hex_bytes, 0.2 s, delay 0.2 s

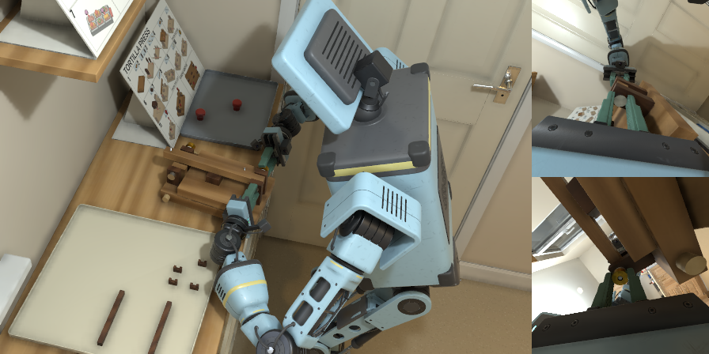R 128 1281 1313, -32 1 -95, 36 93 -11, 25. L 98 1283 1220, 33 0 95, 23 97 -8, 21. Base. Camera 1380, 7 71 70, 99 -10 0

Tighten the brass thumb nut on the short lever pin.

7FC7FC7FF7EF80F41AB3D8007F8800819804424ABC800800800
